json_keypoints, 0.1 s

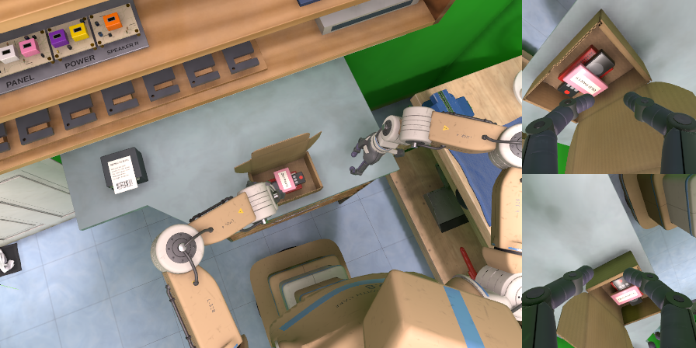R 434 -193 1049, 2 23 -97, -86 49 10, 32, tips 0 -25 146, 0 23 146. L 443 87 1028, 30 -19 -93, 60 80 3, 31, tips 0 24 145, 0 -24 146. Base. Camera 239 185 2087, 23 -9 -97, -32 -95 1
{"right": {"points": [431.7, -220.0, 1165.4, 456.3, -205.6, 1046.0, 411.5, -179.9, 1051.2], "thumb": [0.0, -25.2, 145.9], "index": [0.0, 23.4, 145.6]}, "left": {"points": [406.1, 110.3, 1140.3, 458.0, 107.9, 1029.1, 427.4, 66.8, 1027.6], "thumb": [0.0, 24.2, 145.4], "index": [0.0, -23.7, 145.8]}, "base": [0.0, 0.0, 0.000]}

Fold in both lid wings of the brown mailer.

{"right": {"points": [468.9, -219.1, 1178.1, 500.7, -184.5, 1064.2, 445.8, -173.1, 1066.1], "thumb": [0.0, -26.7, 146.5], "index": [0.0, 26.1, 146.1]}, "left": {"points": [424.2, 157.8, 1164.1, 477.4, 139.7, 1054.4, 431.4, 107.0, 1052.0], "thumb": [0.0, 26.8, 145.9], "index": [0.0, -26.4, 146.2]}}
